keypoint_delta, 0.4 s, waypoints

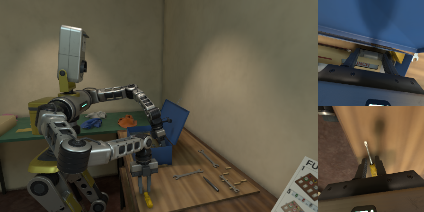R -51 519 684, 4 99 -13, 95 0 32, 24. L 29 461 982, 24 97 8, 30 0 -95, 64. Base. Camera 549, 0 22 98, 100 -2 0

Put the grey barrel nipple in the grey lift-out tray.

R499501500524499507478499493 L500501500503500490497500509 B500500500
